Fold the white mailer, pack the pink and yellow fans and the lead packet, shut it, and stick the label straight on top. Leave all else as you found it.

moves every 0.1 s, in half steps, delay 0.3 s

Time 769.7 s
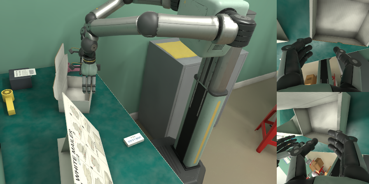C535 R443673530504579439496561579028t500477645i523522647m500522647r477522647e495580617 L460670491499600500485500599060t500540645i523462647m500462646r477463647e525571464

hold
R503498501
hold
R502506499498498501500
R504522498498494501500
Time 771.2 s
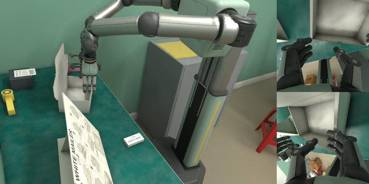C535 R444679530505579438493562578024t500477645i523519646m500519646r477519646e494583614 L460670491499600500485500599060t500540645i523462647m500462646r477463647e525571463

R505512497i500508502m500508502
R505500497i500509503m500509503r500509503
R505490497m500509503r500509503
R504480500i500508502m500508502r500508502
R504464498t500497500i500508501m500508501r500508501e501480506
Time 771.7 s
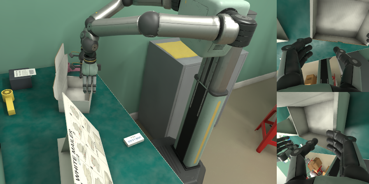C535 R443679530505579439493561579024t500477645i523519645m500519645r477519645e494583614 L460670491499600500485500599060t500540645i523462647m500462646r477463647e525571464

R505440493t500494499i500505499m500505499r500505499e497468506
R505442493t500494500i500502499m500502499r500502499
R504470495i500499499m500499499r500499499
hold
hold
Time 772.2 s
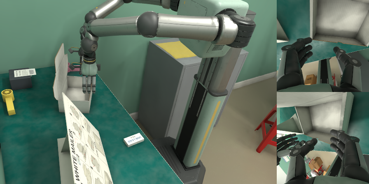C535 R444669529505579438493562578038t500474645i523529647m500529647r477529648e494578616 L460670491499600500485500599060t500540645i523462647m500462646r477463647e525571463

Rt500499500
hold
R506494499502504499500 L509496495
R516482492511528492500 L520494483
R526470484523554483500 L533490469
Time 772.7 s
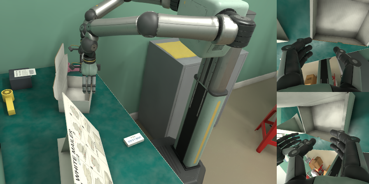C535 R444668528505579438493562578040t500471645i523528647m500528647r477528647e495577617 L460670491499600500485500599060t500540645i523462647m500462646r477463647e525571463

R531464481528568481500 L538488462
R531464481531568481500 L541488462
R531462481530570480500 L539490463
R529464482529570478500 L536490465
R527466483527570479500 L537490467
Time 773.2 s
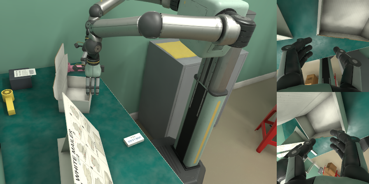C535 R449662526494588453534546582040t500470645i523528647m500528647r477528647e495574618 L466669484499600500485500599060t500540645i523462647m500462646r477463647e526568452

R528466481525570480500 L539488463
R530464480524572481500e472456417 L539488463
R531464481520574483500e480430415 L539488463
R531462481517576484500e489418420 L539490463
R533464485513578486500e498422433 L539490463501500497500
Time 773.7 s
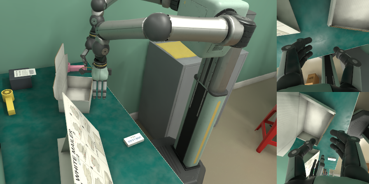C535 R455654522490597479582520554040t500470645i523528647m500528647r477528647e488569604 L475666476499600500485500599060t500540645i523462647m500462646r477463647e531564436

R530462484508578489500e505428441 L536488465
R529464487506576490500e506450456 L537490467
R531464486503578494500e506464469 L539490466
R533466485501580497500e506474481 L538490464
R532464483500578500500e508470485 L538490464
